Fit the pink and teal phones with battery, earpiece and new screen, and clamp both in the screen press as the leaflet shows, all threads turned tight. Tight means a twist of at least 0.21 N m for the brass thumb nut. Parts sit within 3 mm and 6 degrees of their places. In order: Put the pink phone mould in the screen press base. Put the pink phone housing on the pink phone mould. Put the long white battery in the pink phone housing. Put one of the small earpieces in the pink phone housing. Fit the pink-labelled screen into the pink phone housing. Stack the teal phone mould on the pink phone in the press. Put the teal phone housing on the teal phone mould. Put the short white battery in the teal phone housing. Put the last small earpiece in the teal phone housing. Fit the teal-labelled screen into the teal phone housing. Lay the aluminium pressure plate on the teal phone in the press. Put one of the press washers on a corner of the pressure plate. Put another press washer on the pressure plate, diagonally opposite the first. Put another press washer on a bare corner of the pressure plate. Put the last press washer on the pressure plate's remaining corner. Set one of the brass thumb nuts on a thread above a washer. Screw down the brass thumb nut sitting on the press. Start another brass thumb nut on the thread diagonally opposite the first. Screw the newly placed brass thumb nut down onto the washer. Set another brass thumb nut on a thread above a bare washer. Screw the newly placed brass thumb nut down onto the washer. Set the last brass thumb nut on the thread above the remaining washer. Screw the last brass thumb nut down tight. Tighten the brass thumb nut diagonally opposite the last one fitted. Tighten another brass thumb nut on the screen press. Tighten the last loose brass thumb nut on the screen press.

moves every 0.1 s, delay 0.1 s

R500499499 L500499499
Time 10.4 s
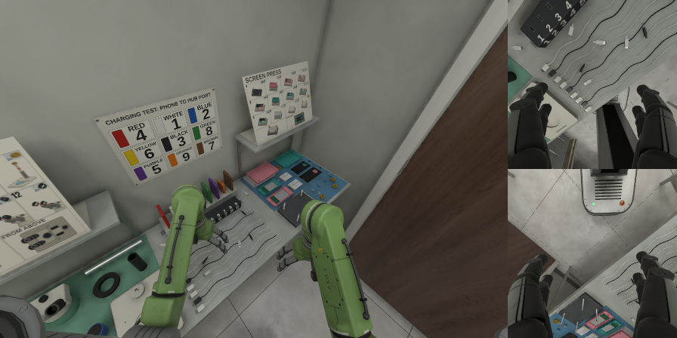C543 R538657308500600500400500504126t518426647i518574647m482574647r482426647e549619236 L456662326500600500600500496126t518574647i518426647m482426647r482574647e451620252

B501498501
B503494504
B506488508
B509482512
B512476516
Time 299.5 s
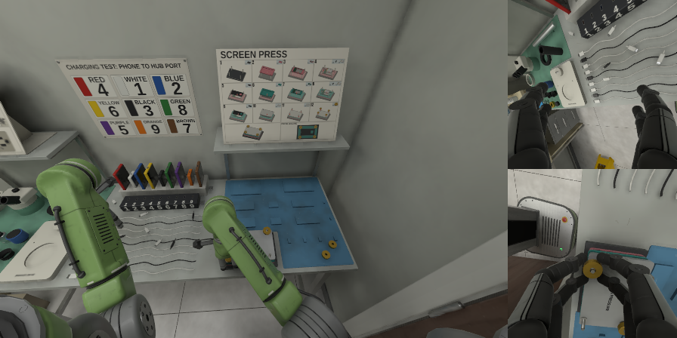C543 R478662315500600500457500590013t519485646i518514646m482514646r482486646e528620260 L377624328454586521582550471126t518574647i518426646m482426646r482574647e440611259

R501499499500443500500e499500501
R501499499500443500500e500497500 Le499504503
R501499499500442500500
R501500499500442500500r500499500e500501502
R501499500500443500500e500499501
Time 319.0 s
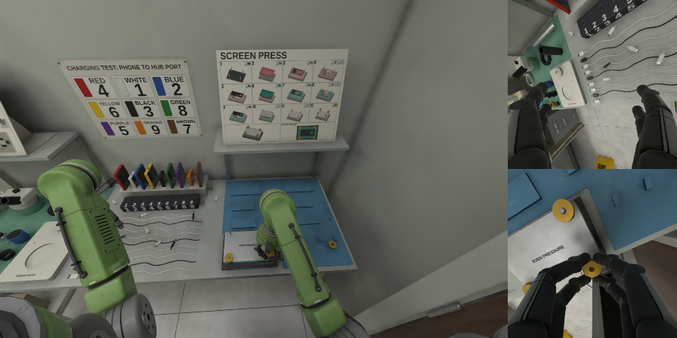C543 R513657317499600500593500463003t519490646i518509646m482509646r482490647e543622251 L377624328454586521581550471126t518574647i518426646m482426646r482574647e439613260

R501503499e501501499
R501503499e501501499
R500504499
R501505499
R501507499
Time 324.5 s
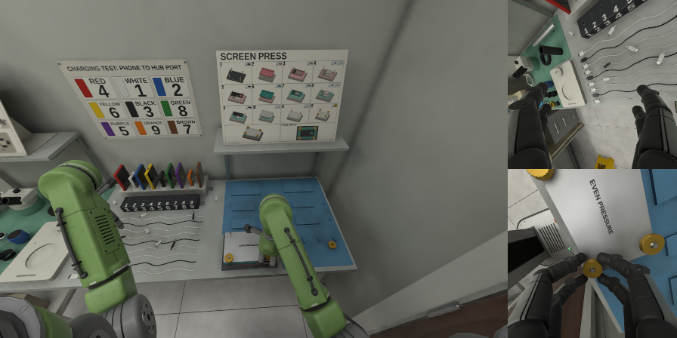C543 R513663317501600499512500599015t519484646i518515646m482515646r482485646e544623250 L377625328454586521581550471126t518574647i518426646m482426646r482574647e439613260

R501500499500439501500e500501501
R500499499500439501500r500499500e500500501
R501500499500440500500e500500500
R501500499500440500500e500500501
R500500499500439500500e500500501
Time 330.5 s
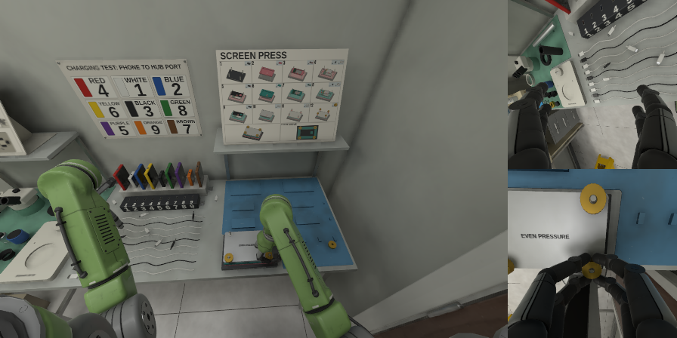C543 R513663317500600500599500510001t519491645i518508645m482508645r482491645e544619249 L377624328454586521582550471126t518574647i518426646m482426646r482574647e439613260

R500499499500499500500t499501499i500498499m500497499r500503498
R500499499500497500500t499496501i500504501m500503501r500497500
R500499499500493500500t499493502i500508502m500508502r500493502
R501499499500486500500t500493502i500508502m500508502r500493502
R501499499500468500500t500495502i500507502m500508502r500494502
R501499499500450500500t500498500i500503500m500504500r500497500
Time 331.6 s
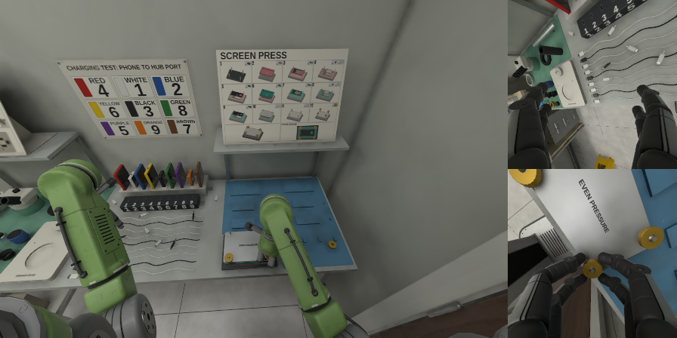C543 R513663317500600500523500597016t518484647i518516647m482516647r482484647e544623250 L377625328454586521581550471126t518574647i518426646m482426646r482574647e439613260

R500500499499440500500e500499502
R501499499500440500500e500499500
R501500499500439500500e500500500
R501499499500439500500e500500500
R500499499500439500500e500500501
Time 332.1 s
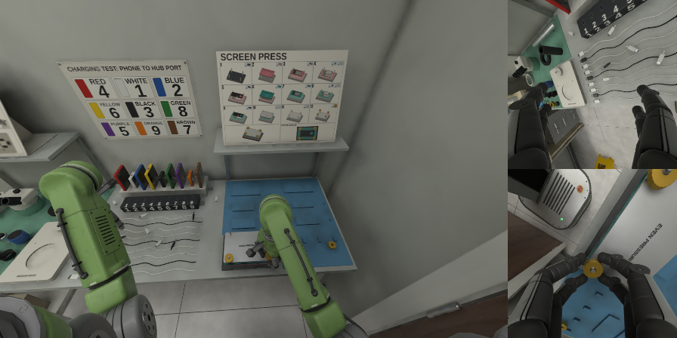C543 R513663317501600500423501564015t518484647i518516647m482516647r482484647e544623250 L377625328454586521582550471126t518574647i518426646m482426646r482574647e439614260

R500500499500439500500e500500500
R500499499500439500500e500500500
R501499499500440500500e500500500
R501499499500440500500e500501500
R501499499500439500500e500501500
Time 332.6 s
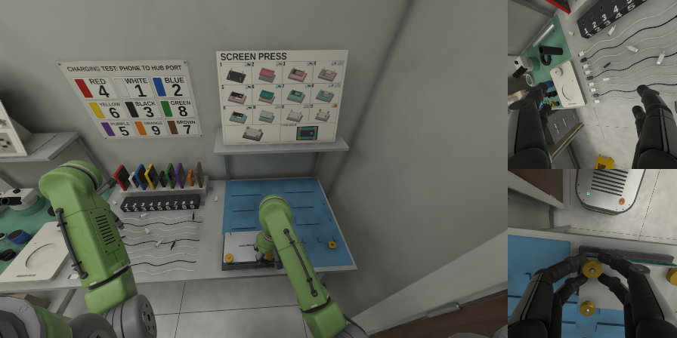C543 R513663317501600500408501460015t518484647i518516647m482516647r482484647e544623250 L377625328454586521582550471126t518574647i518426646m482426646r482574647e439613260

R500500499500439500500e500500501
R500500499500440500500e501499500
R501499499500440500500e501499500
R501499499500439500500e501500500
R501499499500439500500e500500500
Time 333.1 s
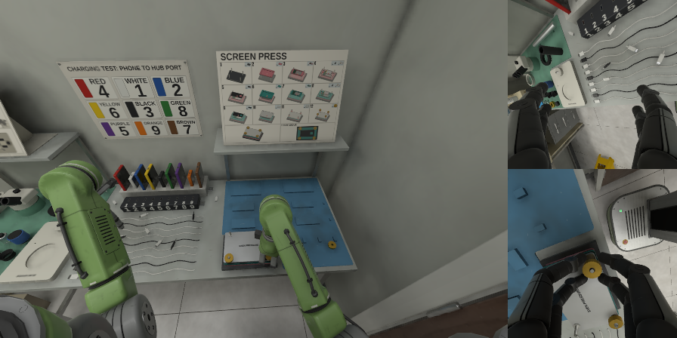C543 R513663317500600500495500400015t518484647i518516647m482516647r482484647e544623250 L377625328454586521581550471126t518574647i518426646m482426646r482574647e439613260

R500499499500439501500e500500501
R500499499500439501500e500502501
R501500499500439500500
R501500499501444500500
R501499500500464500500
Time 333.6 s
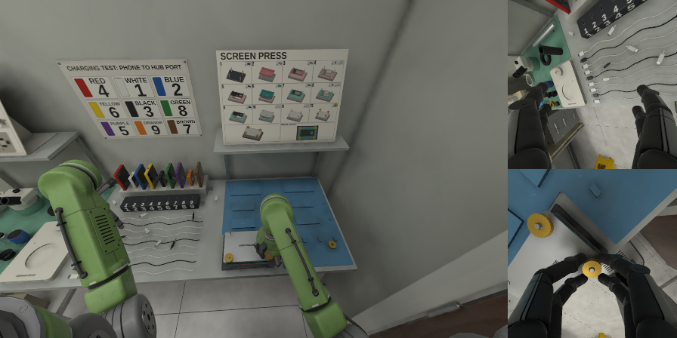C543 R513662317500600500587500450015t518484647i518516647m482516647r482484647e543625250 L377624328454586521581550471126t518574647i518426646m482426646r482574647e439613260

R501499499500486500500
hold
hold
R501500499500502500500t500503500i500497500m500497500r500503500
R501500499500503500500t500502499i500496499m500496499r500503499
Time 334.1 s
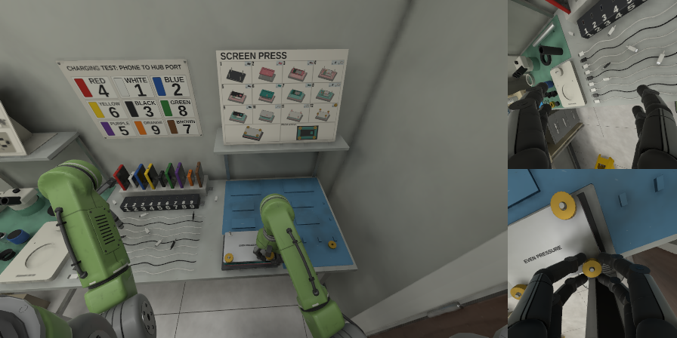C543 R513662317499600500595501470015t518484647i518516647m482516647r482484647e543625251 L377624328454586521581550471126t518574647i518426646m482426646r482574647e439613260

R501500499500507500500t500506498i500491497m500491497r500509497
R501500499500515500500t500501500i500499500m500499500r500501500
R500499499500533500500t500504499i500495499m500495499r500505499
R501499499500550500500t500506498i500492497m500492497r500508497
R501500499500558500500t500508497i500490496m500490496r500510496
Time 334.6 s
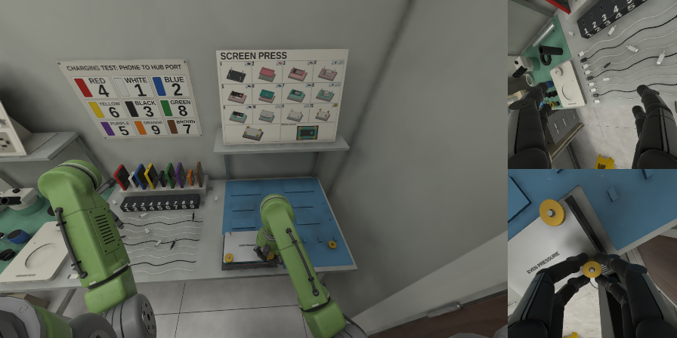C543 R513662317500600500579500438006t518488646i518510646m482510646r482490646e544623250 L377624328454586521582550471126t518574647i518426646m482426646r482574647e439613260

R501500499501560500500t500508497i500490495m500490495r500510495
R501499499501561500500t500508497i500489495m500489495r500512495e501494498
R501499499500561500500r500512495e500499501
R501499500500561500500t500509496i500487494m500487494r500513494e499500502
R501499500500561500500i500488495m500487495r500512495e499500501
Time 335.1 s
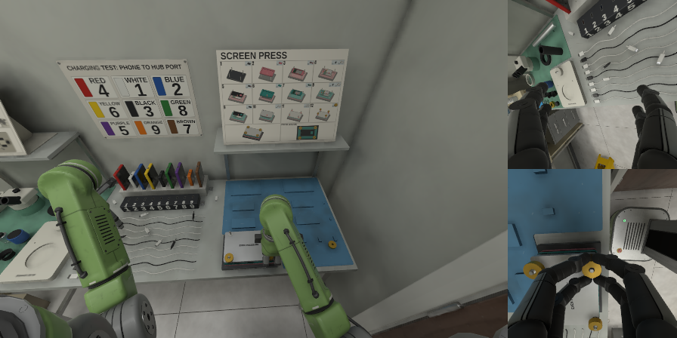C543 R513662317500600500481500402000t519492645i518507645m482508645r482492645e544620249 L377624328454586521582550471126t518574647i518426646m482426646r482574647e439613260

R501499499500560500500t499506498i500490496m500488496r500510496e499500501
R502499499500561500500t499505498i500491496m500490496r500509496e500500501
R502499499500561500500t499504499i500493497m500492497r500508497e500499501
R502499499500560500500t499502499i500495498m500494497r500506498e500499501
R502499499500560500500t499501500i500497499m500496499r500504499e499500501
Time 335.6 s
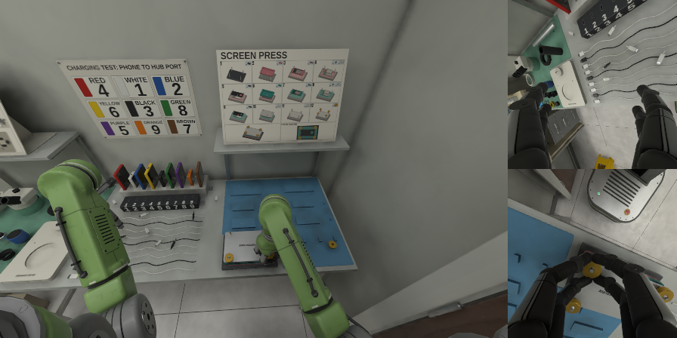C543 R513662317500600500404501473000t519493645i518507645m482508645r482492645e544620249 L377624328454586521582550471126t518574647i518426646m482426646r482574647e439613260

R502499499500561500500t499500500i500499499m500497499r500502499e499500502
R502499499500561500500i500499500m500498500r500502500e500499501
R502500499500561500500t499499500i500499500r500501500e500499501
R502500499500561500500i500499500m500498499e500500500
R501500499500561500500i500499500m500498499r500500499e500500500
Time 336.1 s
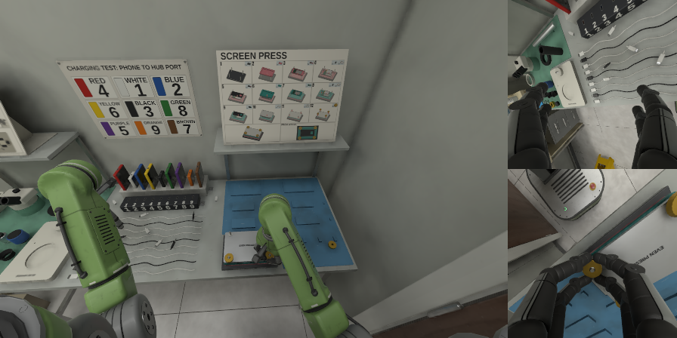C543 R513662317501600500432501574001t519492645i518509646m482510646r482491646e544620249 L377624328454586521582550471126t518574647i518426646m482426646r482574647e439613260

R501500499500561500500t499499501r500499500e500501500
R502500498500561500500m500499500e500501500
R502500498500561500500e500501500
R501500498500560500500i500501500e500500500
R501500498500560500500t499499500e501500499
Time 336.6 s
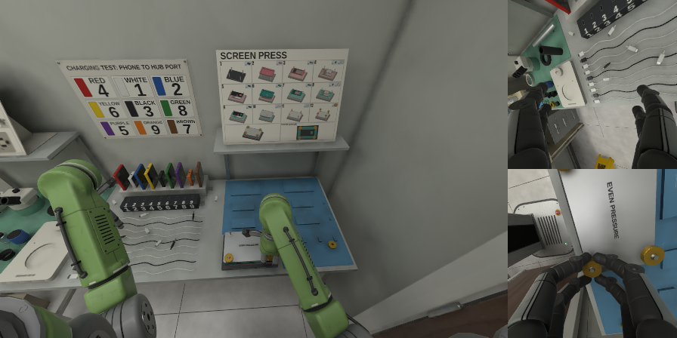C543 R513662317500600499536500593001t519491646i518509646m482510646r482490646e544620249 L377624328454586521582550471126t518574647i518426646m482426646r482574647e439613260

R501500498500561500500e501500499
R501500498500561500500e501500498
R501500498500557500500
R501500498500536500500
R501500498501514500500e500500499
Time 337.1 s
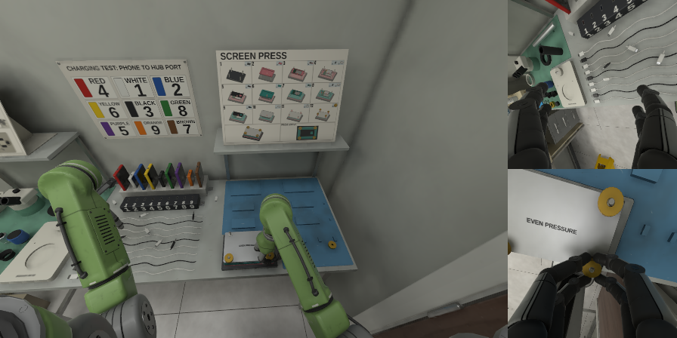C543 R513663317500600499599500516002t519491646i518509646m482510646r482490646e544618249 L377625328454586521581550471126t518574647i518426646m482426646r482574647e439613260

hold
hold
R500500499500498500500
R500500499500496500500t499498501i500502501m500501500r500499501
R500500499500492501500t499495501i500505501m500504500r500496501
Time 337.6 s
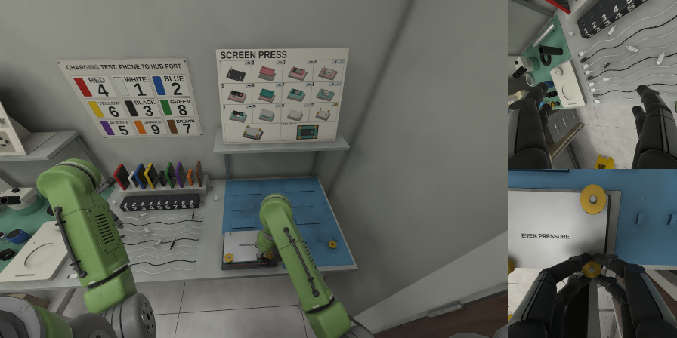C543 R513662317500600500599500512002t519491646i518509646m482510646r482490646e544618249 L377624328454586521582550471126t518574647i518426646m482426646r482574647e439613260

R500500499500486501500t499493501i500507501m500506500r500494501
R501500499500468500500r500494500
R501499499500450500500t500497500i500505500r500496500
R501499499500441500500i500502500
R501499499500440500500
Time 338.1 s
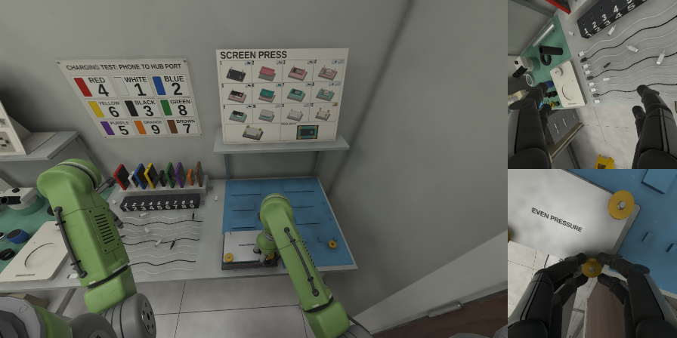C543 R513662317499600500578501563016t518484647i518516647m482516646r482484647e544621250 L377624328454586521582550471126t518574647i518426646m482426646r482574647e439613260

R500500499500440500500e499502502
R500500499500440500500
R501500499500439500500e500500501
R501499499500439500500e500499501
R501499499500440500500e500499500
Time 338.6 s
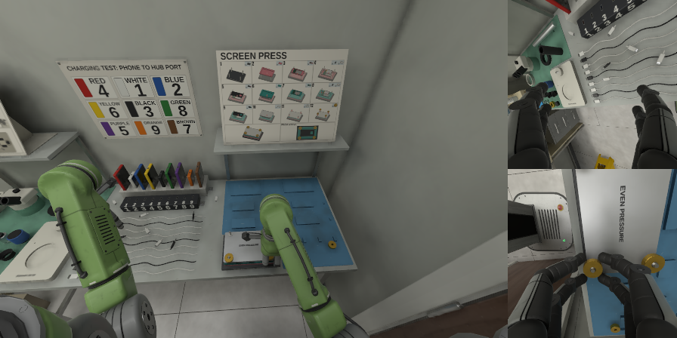C543 R513663317500600499479501598017t518484647i518517647m482516647r482484647e544623250 L377625328454586521581550471126t518574647i518426646m482426646r482574647e439613260

R500500499500440500500e500501501
R500500499500439500500e500500501
R500500499500439500500e500499501
R501500499500440500500e500499501
R501500499500440500500e500500501
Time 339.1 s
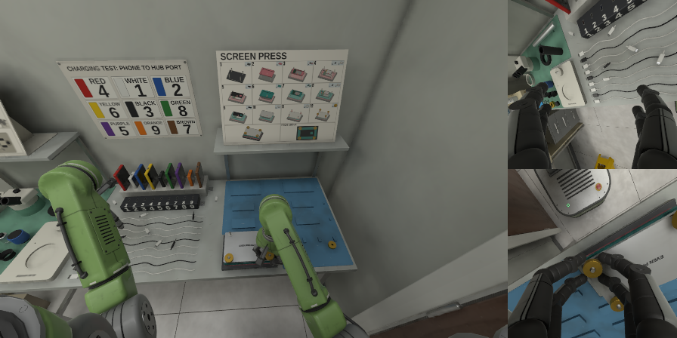C543 R513663317501600500403501525017t518484647i518517647m482516647r482484647e544623250 L377625328454586521581550471126t518574647i518426646m482426646r482574647e439613260

R501499499500439500500e500501501
R501499499500439500500e500501501
R501500499500439500500e500500500
R500500499500440500500e500500500
R500500499500439500500e500500500
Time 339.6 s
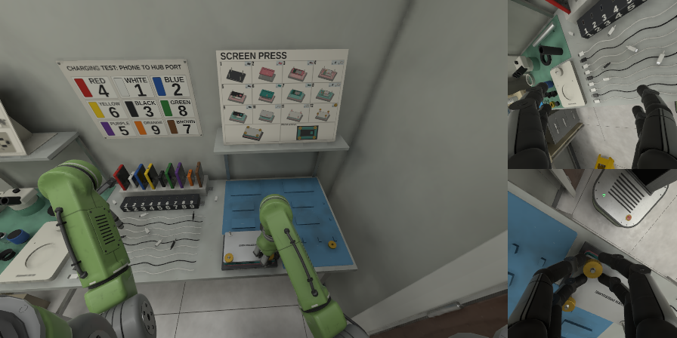C543 R513663317500600500434500425017t518484647i518517647m482516647r482484647e544623250 L377624328454586521581550471126t518574647i518426646m482426646r482574647e439613260

R501499499500439500500e501500500
R501499499500440500500e501500500
R501499499500439500500e501500500
R500500499500439501500e501500500
R501500499500440501500e500501500
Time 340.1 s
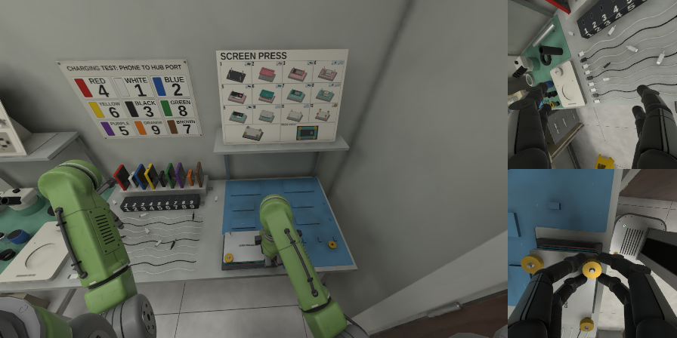C543 R513663317500600500538500408017t518484647i518517647m482516647r482484647e544623250 L377625328454586521581550471126t518574647i518426646m482426646r482574647e439613260

R501500499500440500500
R501499499501443500500
R500499499501464500500
R500499499500486500500
hold
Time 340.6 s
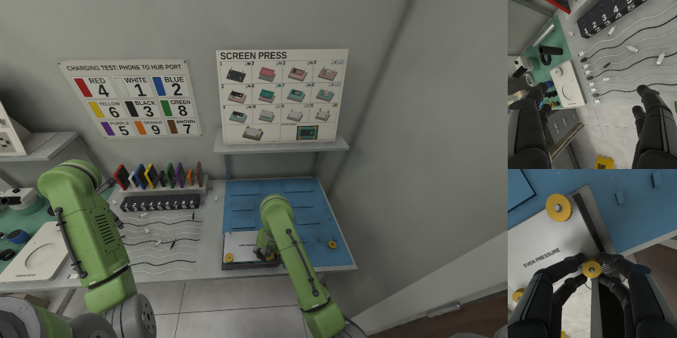C543 R513663317500600500595500469017t518484647i518517647m482516647r482484647e543625250 L377624328454586521582550471126t518574647i518426646m482426646r482574647e439613260

R501499500
Rt500504500i500497500m500497500r500503500
R501500499500502500500t500505500i500495500m500495500r500505500
R501500499500503500500t500503500i500497500m500498500r500503500
R501500499500507500500t500504498i500494498m500494498r500506498
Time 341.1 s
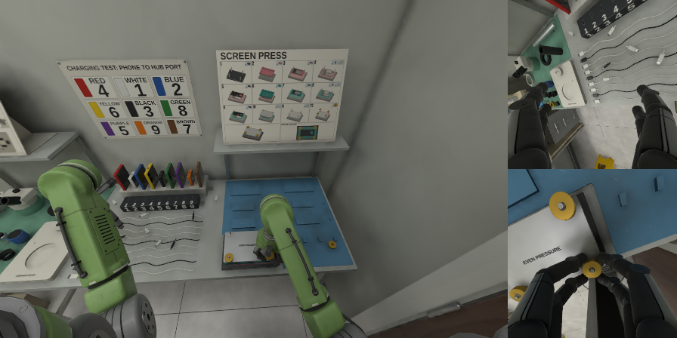C543 R513663317500600500595500468010t518487647i518514647m482513647r482487647e543625251 L377624328454586521581550471126t518574647i518426646m482426646r482574647e439613260

R501499499500514500500t500507497i500490496m500490496r500510496
R501499499501532500500i500491496m500492496r500509496
R501499499501550500500m500493497
R501499499500559500500t500506497i500493497m500492496r500509496
R501499499500561500500t500507497i500492497m500490496r500510496e501492498
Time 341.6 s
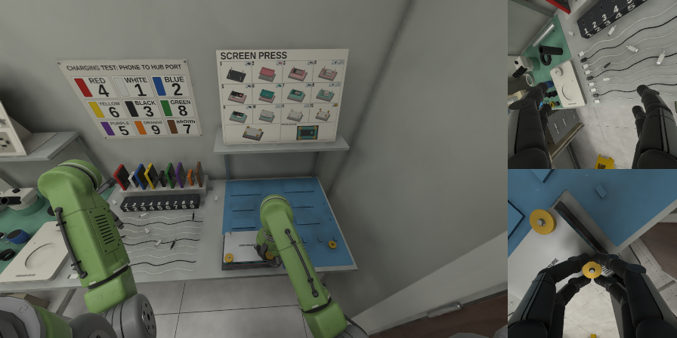C543 R513663317500600500564500423003t519490646i518509645m482510645r482490645e544621249 L377624328454586521582550471126t518574647i518426646m482426646r482574647e439613260

R501499499500561500500t500508496i500491496m500489495r500512495
R501499499501560500500t500508496i500489495m500487495r500513494e500497499
R501499499501561500500e500500500
R501499499500561500500t499507497i500489495r500513494e500501501
R501499499500560500500
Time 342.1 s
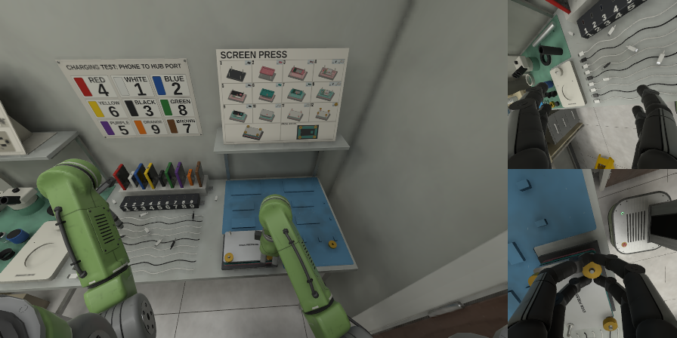C543 R513662317500600501459501409000t519493644i518507644m482508645r482491645e544619249 L377624328454586521582550471126t518574647i518426646m482426646r482574647e439613260

R502499499500560500500r500512495
R502499499500561500500t499505498i500491496m500489495r500511495
R502499499500561500500t499504499i500492497m500490496r500510496
R501499499500561500500t499503499i500493497m500491496r500508496
R501499499500561500500t499503499i500494498m500492497r500507497
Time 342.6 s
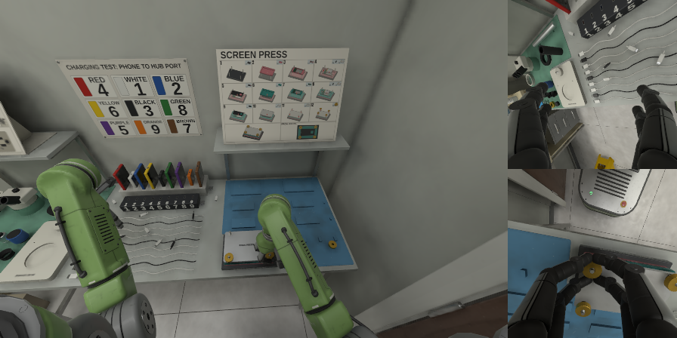C543 R513662317501600500400501495000t519494645i518507645m482508645r482492645e545615248 L377624328454586521582550471126t518574647i518426646m482426646r482574647e439613260

R502499499500560500500t499501499i500496498m500494498r500505498
R502499499500561500500t499500500i500498499m500496499r500503499
R501499499500561500500t499499501i500499500m500497500r500502500
R501499499500561500500i500499500m500498499r500502500
R502499498500561500500t499499500m500498499r500502499
